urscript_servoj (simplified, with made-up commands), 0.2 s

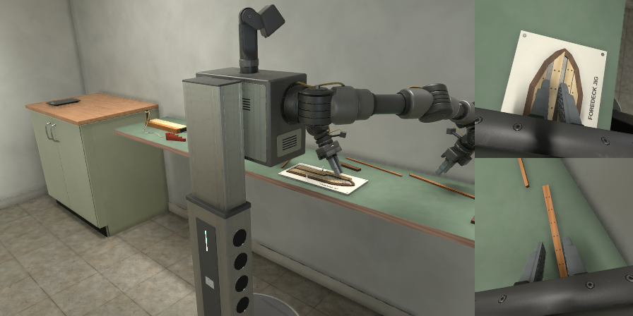R joints 90 36 -127 38 -45 56 -144, 666 -430 69, 12 50 -86, 97 -23 0, 28. L joints 85 4 -107 102 -43 -12 -84, 432 -116 51, 3 -52 -86, -100 -6 0, 14. Torso joints 737. Base. Camera -844 -924 651, 63 70 -34, 74 -68 -4
right: servoj([1.5719, 0.6271, -2.2212, 0.6654, -0.7849, 0.9800, -2.5207])
right: rq_move(191)
left: servoj([1.4895, 0.0637, -1.8667, 1.7748, -0.7449, -0.2171, -1.4743])
left: rq_move(223)
set_torso([0.737])
set_base([0.000, 0.000, 0.0000])

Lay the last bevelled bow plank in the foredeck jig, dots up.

right: servoj([1.5716, 0.6287, -2.2194, 0.6682, -0.7853, 0.9779, -2.5210])
left: servoj([1.4777, 0.0630, -1.8733, 1.7683, -0.7362, -0.2252, -1.4868])
left: rq_move(232)
set_base([0.000, 0.000, 0.0001])
